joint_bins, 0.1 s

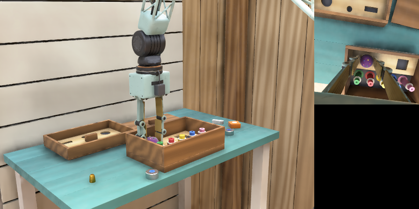R joints 53 46 108 0 25 -5, 476 -596 58, 0 0 -100, -75 -66 0, 60. Torso joints 178. Base. Camera 442 604 484, 1 -97 -24, -100 0 -2

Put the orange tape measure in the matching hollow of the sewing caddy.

128 125 127 128 132 128 86 128 128 128 128
